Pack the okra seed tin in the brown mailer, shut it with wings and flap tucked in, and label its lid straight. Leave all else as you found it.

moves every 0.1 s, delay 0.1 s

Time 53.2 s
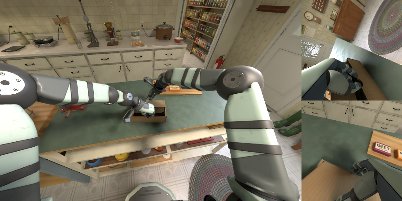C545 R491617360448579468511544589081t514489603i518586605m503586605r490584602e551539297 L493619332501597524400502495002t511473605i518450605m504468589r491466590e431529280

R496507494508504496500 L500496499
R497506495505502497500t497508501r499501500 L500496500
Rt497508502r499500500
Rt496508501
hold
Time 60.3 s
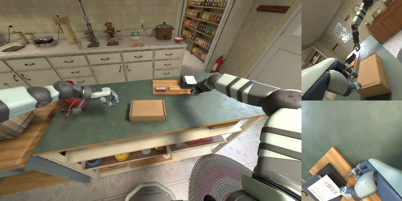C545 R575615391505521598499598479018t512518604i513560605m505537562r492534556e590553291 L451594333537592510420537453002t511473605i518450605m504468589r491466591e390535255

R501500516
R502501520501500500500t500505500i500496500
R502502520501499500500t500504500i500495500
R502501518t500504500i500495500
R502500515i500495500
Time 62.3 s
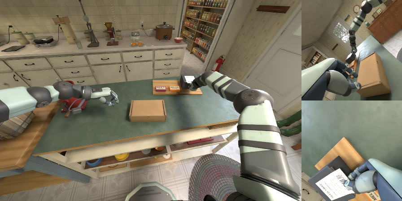C545 R577617406504520598499598480000t513533604i514542605m505537559r492534553e577560300 L451594333537592510420537453002t511473605i518450605m504468589r491466591e390535255

Rm500500497r500500498
Rr500500498
Rm500500498r500500498
R499497498m500500498r500501498
R499494499
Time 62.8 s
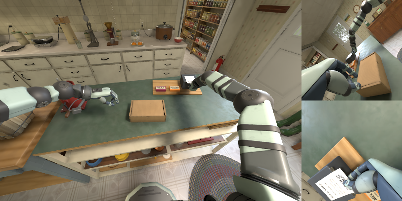C545 R577617406504520598499598480000t513534604i514542605m505537555r492534550e577560300 L451594333537592510420537453002t511473605i518450605m504468589r491466591e390535255

R499490499
R499487499m500501499r500501498
R500485499
R501482500
R501481501
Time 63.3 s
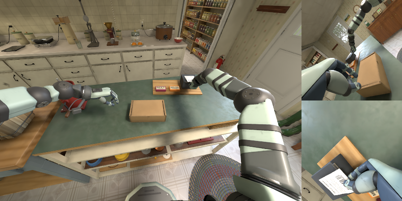C545 R576612407504520598499598480000t513534604i514542605m505538553r492535547e577558300 L451594333537592510420537453002t511473605i518450605m504468589r491466591e390535255

R500478502
R500475501
R500470501
R501472500
R500482499
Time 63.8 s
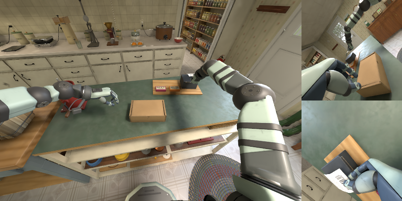C545 R577601408504520598499598480000t513534604i514542605m505538553r492536547e573554300 L451594333537592510420537453002t511473605i518450605m504468589r491466591e390535255

hold
hold
hold
hold
R485500485498490500500 L504502502t502497500i500501500m499492509r499490508
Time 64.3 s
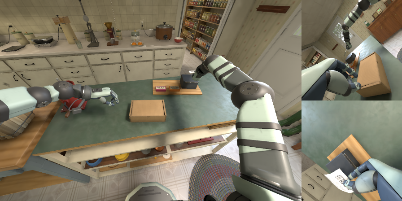C545 R577596409504520598499598480000t513534604i514542605m505538553r492536547e571552300 L451594333537592510420537453002t511473605i518450605m504468589r491466591e390535255

R469500471497479499500 L508506505500499500500t502493500i500505500m499485516r498488511
R462498464497473499500 L511507506t501493500m499487515r498490509
R460499464496472499500t499507498r500501500 L512506506501499500500t500493500i500506500m500493508r499497504
R460500465496473499500 L510507507t500495500i500505500m500502502r500503501
R459501466496473499500 L509508507t500497499i500502499m500501500
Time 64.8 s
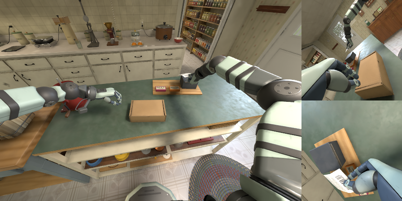C545 R561596396472525593508597476000t513534604i514542605m505538553r492536547e582546292 L455597336537592511420537453000t512466605i518455606m503454605r489454602e392536260

R459501467496473499500 L509507507500499500500t501492497i499505498m500503499
R459501467496472499500 L510507507t501488495i499507497m500503498
R459502467496473499500 L510507507t501494498i499504499m500502499
R459503468496473499500 L510507507500499500500i500504499m500501500
R458504468496473499500 L510507507t501496499
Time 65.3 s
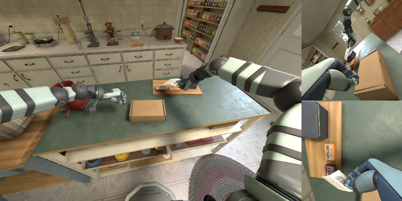C545 R539597378433532567521595477000t512534604i514542605m505538553r492536547e586542287 L460601340537592511421537452000t512463604i518456606m503457605r490458602e396537265

R457505468496473499500 L510507507e505508512
R457505468496473499500 L509507507
R457506468496473499500 L509507506501499499500
R457507469496474499500 L510506506
R460509471496475499500 L510507506500499500500
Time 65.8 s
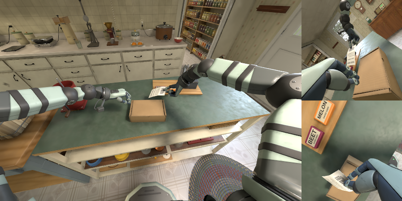C545 R516600361410536526533593483000t512534604i514542605m505538553r492536547e580540289 L465605345537592512422538451000t512463604i518457606m503456605r490458602e399540271

R470514479497482500500 L510507507
R482520488498490500500 L510507507
R493522495t501507497 L507503504
R501519498500499500500
R505516499
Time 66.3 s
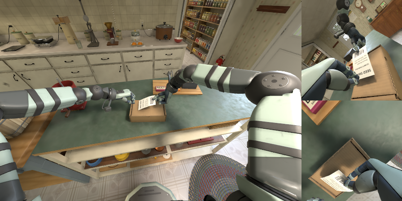C545 R502608351407537499537592488000t512534604i514542605m505538553r492536547e572542294 L470609348537592512422537450000t512463604i518457606m503456605r490458602e402542275

R506513499 L500499498
R504508499
hold
hold
Lt501496498i500503499
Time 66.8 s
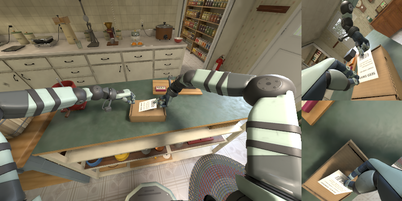C545 R504614351407537499537592489000t512533604i514542605m505538553r492536547e573544295 L470609348537592512422537450000t512463604i518457606m503456605r490458602e402542276

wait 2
L500499499i499503499
L499498499
hold
L500499499500499500500
hold
